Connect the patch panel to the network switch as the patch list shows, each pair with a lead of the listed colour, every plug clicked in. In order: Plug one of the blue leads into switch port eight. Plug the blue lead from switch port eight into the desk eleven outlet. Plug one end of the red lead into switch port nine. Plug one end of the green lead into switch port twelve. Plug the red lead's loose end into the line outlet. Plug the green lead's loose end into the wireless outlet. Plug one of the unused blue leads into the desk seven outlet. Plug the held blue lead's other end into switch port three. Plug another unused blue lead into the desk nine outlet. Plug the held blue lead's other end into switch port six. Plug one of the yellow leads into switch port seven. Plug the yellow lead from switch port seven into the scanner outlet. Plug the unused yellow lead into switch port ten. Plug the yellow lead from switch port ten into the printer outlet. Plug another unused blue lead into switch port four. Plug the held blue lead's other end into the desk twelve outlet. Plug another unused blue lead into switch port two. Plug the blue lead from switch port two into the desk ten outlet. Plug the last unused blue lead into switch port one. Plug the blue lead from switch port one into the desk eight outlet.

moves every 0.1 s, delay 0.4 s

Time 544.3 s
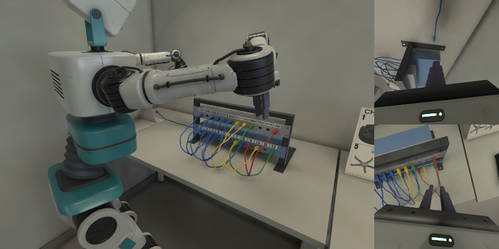C521 R573564438523597512548500412023e534513360 L517572566547587484533500594000e415523551

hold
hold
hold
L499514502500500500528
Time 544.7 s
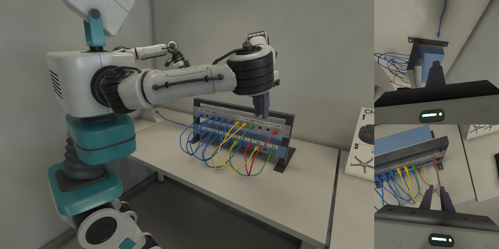C521 R573564438523597512547500412023e534513360 L514567562547587485532499595000e410518552

L498528505
L497540506
L497549507
L496555508
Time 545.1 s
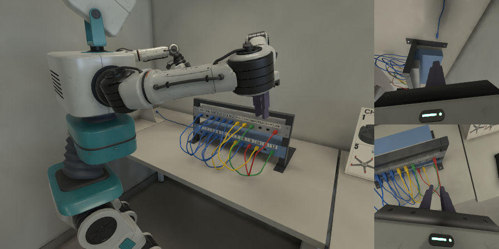C521 R573564438523597512548500412023e534513360 L515567563548586484533499594000e412520552

L496555509
L496553508500501500500
L497549506
L498538504
